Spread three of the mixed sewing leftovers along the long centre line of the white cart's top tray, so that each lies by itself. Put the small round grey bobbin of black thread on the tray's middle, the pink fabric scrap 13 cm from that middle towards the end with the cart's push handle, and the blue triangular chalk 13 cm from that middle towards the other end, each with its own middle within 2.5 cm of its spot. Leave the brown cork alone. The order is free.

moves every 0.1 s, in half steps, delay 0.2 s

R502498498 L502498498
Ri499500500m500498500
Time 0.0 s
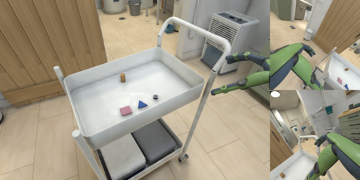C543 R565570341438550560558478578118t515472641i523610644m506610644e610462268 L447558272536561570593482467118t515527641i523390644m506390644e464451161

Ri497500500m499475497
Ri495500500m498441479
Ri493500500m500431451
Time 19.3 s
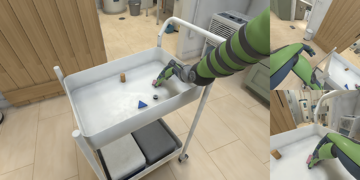C543 R526613387443579524529492595016t517516647i515559644m507536570e576501292 L447558272537561570593482467118t515527641i523390644m506390644e464451161

Rt499505500i500495498m500500499
R500498498t500500499i500499500m500500501
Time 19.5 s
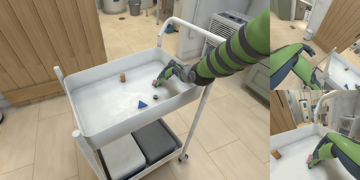C543 R526613387443579524529492595016t516516647i516559644m507536569e576501292 L447558272537561570593482467118t515527641i523390644m506390644e464451161

Rt500499500i500501500
R500496498t500498500i500502500
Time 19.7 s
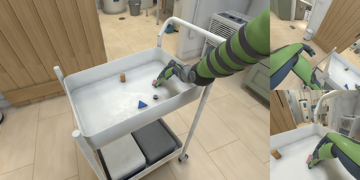C543 R526613387443579524529492595016t516516647i515559643m506536569e576501292 L447558272537561570593482467118t515527641i523390644m506390644e464451161

R502492498t500497500i500503500
R501482496t500497500i500503500
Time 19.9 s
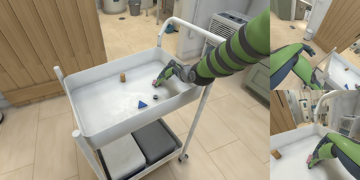C543 R526613387443579524529492595018t517515647i516560644m506536570e576501292 L447558272537561570593482467118t515527641i523390644m506390644e464451161

R502470488500496500500t499494499i500510500m500500502
R504458473498488498500t498497499m500500503
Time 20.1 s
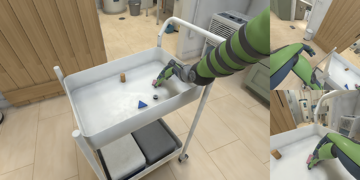C543 R526613387443579524529492595020t517514647i516561644m506536570e576501292 L447558272537561570593482467118t515527641i523390644m506390644e464451161

R507458458496478499500t498499500m500497506
R510466441492468499500m500497506
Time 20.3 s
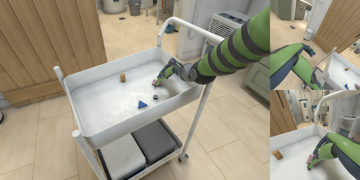C543 R525610386443579523528492596025t517511646i516567644m506536571e577499292 L447558272537561570593482467118t515527641i523390644m506390644e464451161

R511478433492462499500m500499504
R511488431492460499500m500500503
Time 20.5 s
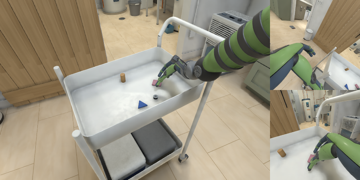C543 R526607382442579519522493597027t516511646i516571643m506535574e580495291 L447558272537561570593482467118t515527641i523390644m506390644e464451161

R507496436492462499500m500500503
R507504442492468499500
